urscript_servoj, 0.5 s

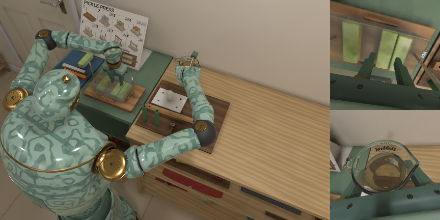R joints 121 43 -110 92 -115 39 26, 699 -176 204, 73 36 -58, 44 -90 0, 85. L joints 116 30 -104 99 -108 100 46, 503 121 103, -1 1 -100, 16 -99 -1, 42. Torso joints 259. Base. Camera -149 -571 1123, 51 31 -81, 55 -84 2
servoj([2.1045, 0.7555, -1.9143, 1.6054, -2.0108, 0.6877, 0.4552]) # right
rq_move(58) # right
servoj([2.0289, 0.5166, -1.8103, 1.7310, -1.8920, 1.7382, 0.8000]) # left
rq_move(159) # left
set_torso([0.259])
set_base([0.000, 0.000, 0.0000])

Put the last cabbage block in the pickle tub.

servoj([2.1059, 0.7580, -1.9135, 1.6089, -2.0131, 0.6877, 0.4578]) # right
rq_move(82) # right
servoj([2.1353, 0.6654, -1.8518, 1.6886, -1.8627, 1.8251, 0.5598]) # left
